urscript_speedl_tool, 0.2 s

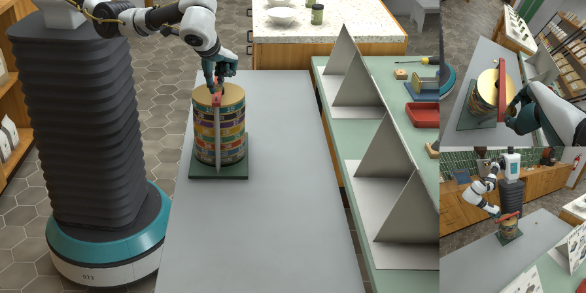R -22 584 1216, 0 100 0, 49 0 87, 11, tips 15 30 124, 15 66 125, 7 45 62, -10 43 56, -22 42 51. Base. Camera 878, -1 54 84, 100 2 0

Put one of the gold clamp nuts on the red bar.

speedl(in_tool([0.007, 0.006, 0.001, 0.00, 0.00, 0.00]), a=5)
rq_move(255)
set_thumb([0.000, 0.000, 0.000])
set_index([0.000, 0.000, 0.000])
set_middle([0.000, 0.000, 0.000])
set_ring([0.000, 0.000, 0.000])
set_little([0.000, 0.000, 0.000])
set_base([0.000, 0.000, 0.00])
